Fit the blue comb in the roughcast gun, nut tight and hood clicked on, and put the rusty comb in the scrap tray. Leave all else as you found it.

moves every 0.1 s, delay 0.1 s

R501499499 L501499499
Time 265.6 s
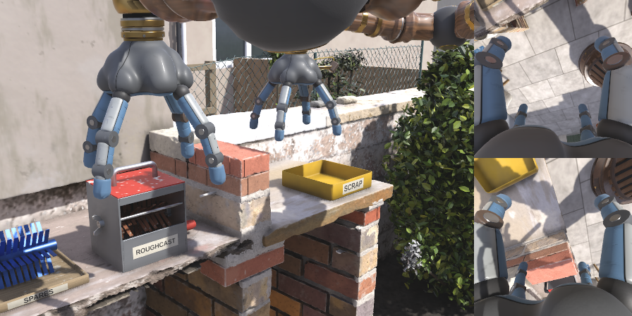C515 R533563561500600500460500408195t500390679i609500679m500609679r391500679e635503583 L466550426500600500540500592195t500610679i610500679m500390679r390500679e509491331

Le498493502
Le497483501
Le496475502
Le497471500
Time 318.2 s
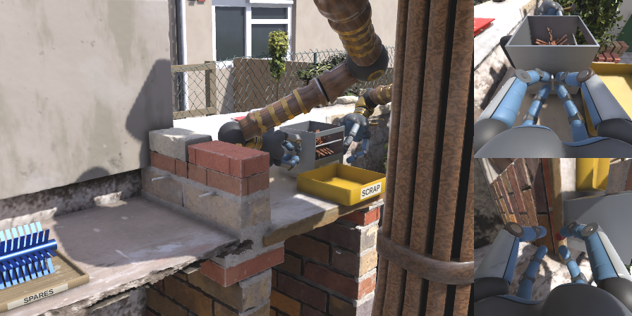C515 R589615691453563438412459524043t500468679i532500678m500531679r468500679e662535644 L540601641566535567567434467022t500521678i521500679m500479679r479500679e581523581

R493500493t500506497i493500497m500492497r507500497 L501498499500500501500
R491500490500499500500t500502500i499500500m500499500r501500500
R490499489t500504498i495500498m500494497r506500498
R489499488t500510496i486500494m500486493r514500494
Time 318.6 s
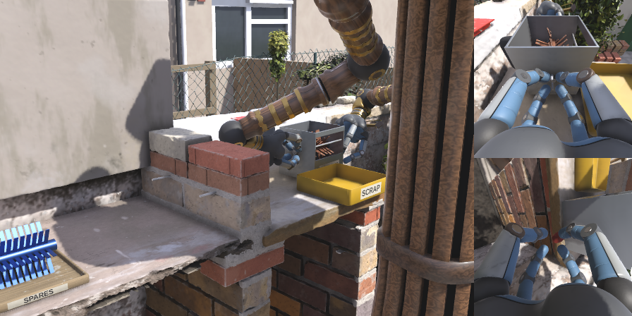C515 R586616687454563438412459523036t500472678i529500677m500527677r472500677e662537642 L540600641566535566568434467022t500521678i521500679m500479679r479500679e582523580

R489499488t500500501i500500501m501500500r500500501e501502498
R491499490t500503499i495500498m500495498r505500498
R494499492t500492504i509500505m501511506r490500505
Rt500495502m500508504r493500503
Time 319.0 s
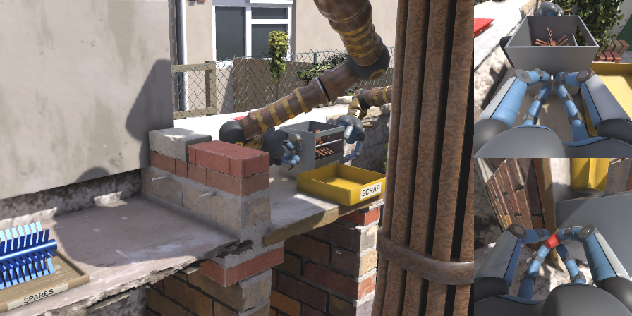C515 R582616683454563438412459523028t500475677i524500676m500523676r476500676e664538641 L540600641566535566568434467022t500521678i521500679m500479679r479500679e582523581

Rt500495502i506500503r493500503
Rt500503500i498500500m500498500r501500500
Rt500506500i494500500m500495500r505500500
hold
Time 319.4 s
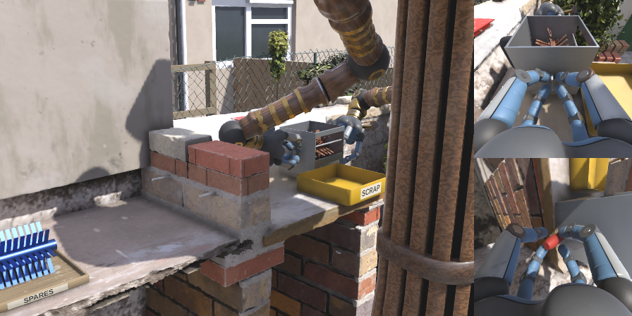C515 R582616683454563438412459524034t500474679i527500679m500527679r472500679e664539641 L540600641566535566568434468022t500521678i521500679m500479679r479500679e582523581

Rt500505500i495500500m500495500r505500500
Rt500505500i494500500m500495500r505500500
Rt500505500i494500500m500495500r505500500
Rt500500499i499500500m500500499r505500500
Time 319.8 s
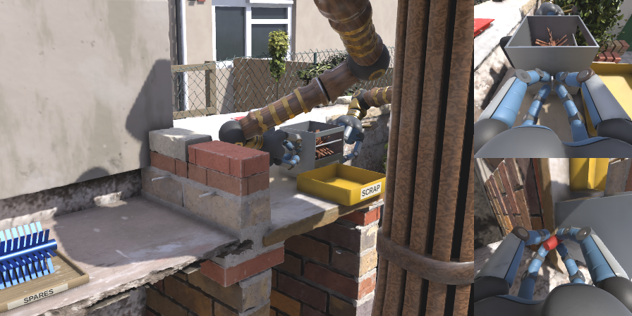C515 R582616683454563438412459524025t500479680i522500680m500523680r477500680e664538641 L540600641566535566568434467022t500521678i521500679m500479679r479500679e582523581

R499499498t500509494i486500492m500486492r513500493
Rt500519489i473500483m500473484r525500484
Rt500525484i464500475m500465477r534500475
Rt500522487i469501479m501469481r531499479
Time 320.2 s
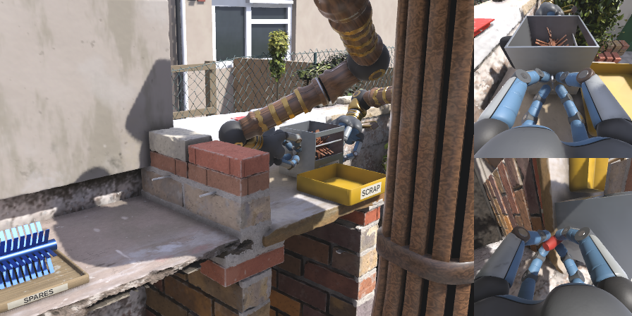C515 R581616683454563437412459524021t500480678i520499678m499521678r479500679e664539641 L540600641566535566568434468022t500521678i521500679m500479679r479500679e582523581

R500499499501500499500t500517491i476501486m502476487r524499485
Ri476502486
hold
Rt500517490
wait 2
R498499501506500504500t500520489i473503483m503473484r528498482
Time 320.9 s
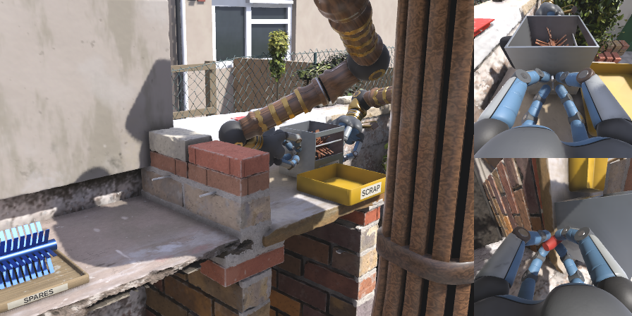C515 R581616683453563437412459524021t500480679i520499678m499521678r479500679e664539641 L540600641566535566568434468022t500521678i521500679m500479679r479500679e582523581

R496499503512500509500t500522487i470503480m503470481r531498479
R496498504514500511500t500524485i467503477m503467478r534498476
R495497504513500511500
R495497504513500511500
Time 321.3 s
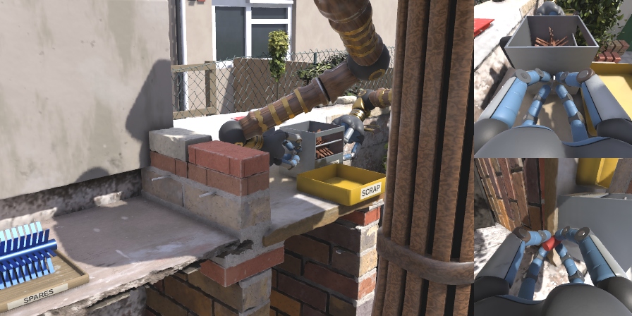C515 R579615685443563448421441516021t500480679i520499678m499521678r479500679e670544634 L540600641566535566568434467022t500521678i521500679m500479679r479500679e582523581

R495496504514500511500e512509486
R496495504514500511500e512509486
R496495504513501511500e509512484 Lt500499500
R496495504513501511500e507513483
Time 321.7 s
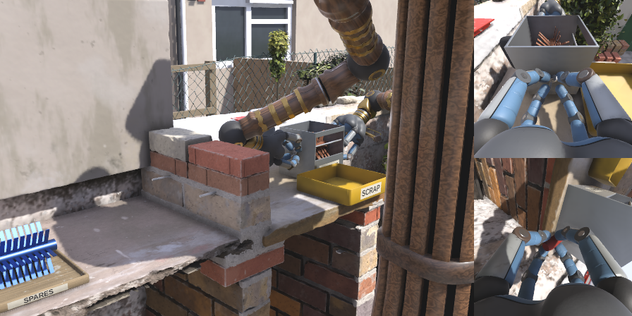C515 R577614688431560459433426503020t500481678i520499678m498521678r479500679e675549627 L540600640566535566568434467024t500522679i521500679m503478679r479500679e582523580

R496495504513501511500e505513483 Lm495501500
R496494504514501511500i468504478m505468478r534498475e504513483
R496494503513501510500 Lt500498500m494502500
R498496502508501506500t499521487i471504481m506471481r532498478 Lm494502499
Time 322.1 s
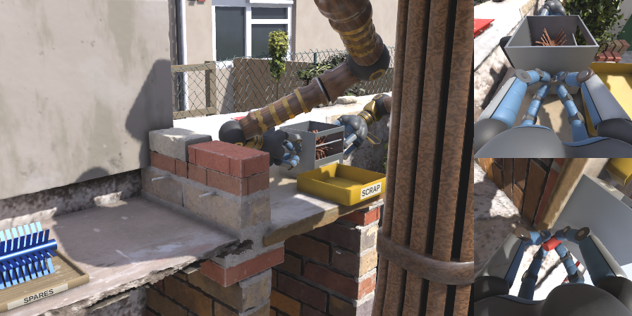C515 R574612690421553470448416488021t500480679i520499678m498521678r479500679e677555620 L540600641566535567568435467023t500521679i521500679m502478679r479500679e582523580

Rt500517490i476503486m504476486r526498484
Rt500506497i491501496m501491496r509499495 Lm495502499
R500499499t500499500i501500500m500501500r499500500 Lm496502499
Rt500499500r499500500
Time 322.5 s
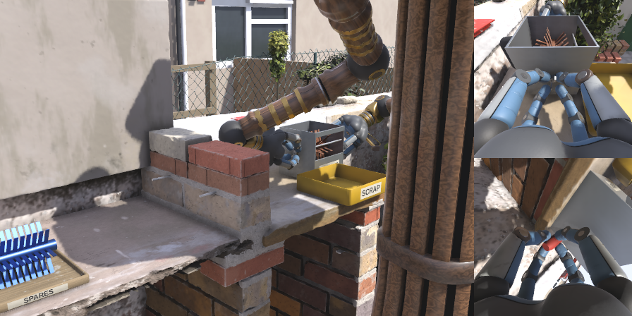C515 R574611690420552471449415487023t500479679i520499678m498521678r478500679e677555619 L540600641566535567568434467021t500520679i521500679m499479679r479500679e582523581

Rt500499500i502500500m500502500r499500500 Lt500500499
Rt500500499
Rt500500499r500500499
Ri500500499 Lt500501500m499501499
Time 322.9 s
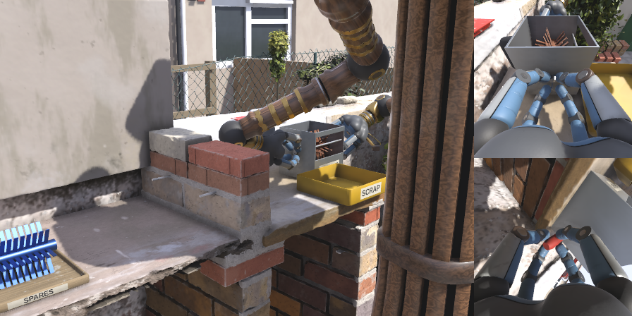C515 R575611691420553472449415487026t500477679i523499679m498523678r476500679e678555618 L540600641566535566568434467021t500520678i521500679m498480679r479500679e582523581

Rm500499499
Rt500501499m500499500
Lm500501500
hold
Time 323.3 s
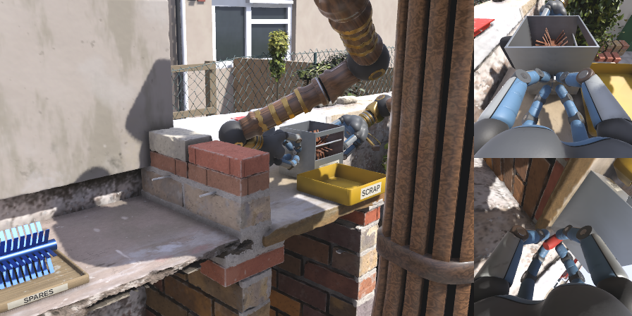C515 R574611690420553472449415487026t500477679i523499678m498522678r476500679e678555618 L540600641566535566568434467021t500521678i521500679m499480678r479500679e582523581

Rt500502499
hold
Lm500501500
hold
